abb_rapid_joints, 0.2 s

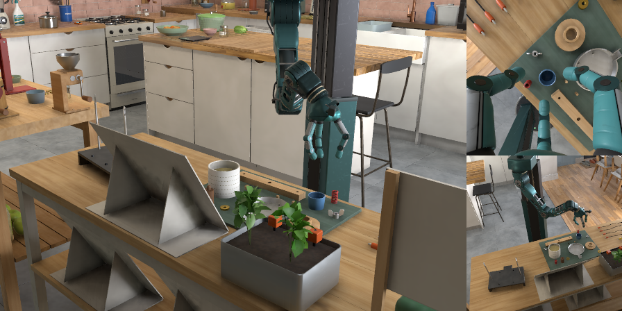R joints -75 33 96 38 -92 123, 146 538 188, 4 29 -96, 78 -61 -15, 64, tips 0 -41 153, 35 20 153, -35 20 152. Torso joints 712. Base. Camera 778 1880 713, -24 -91 -34, -97 26 0
MoveAbsJ [-75.4,33.2,95.8,37.6,-91.9,123.0], vmax, fine, tool0;
g_MoveTo 64.0;
Set_thumb [0.0,-40.5,152.7];
Set_index [34.9,20.1,152.5];
Set_middle [-34.8,20.1,152.4];
Set_torso [711.9];
Set_base [0.0,0.0,0.0];

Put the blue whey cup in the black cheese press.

MoveAbsJ [-75.4,33.5,96.1,37.6,-92.3,123.2], vmax, fine, tool0;
g_MoveTo 64.7;
Set_index [35.4,19.9,152.6];
Set_middle [-34.7,20.4,152.4];
Set_torso [687.3];
Set_base [0.2,0.0,0.0];
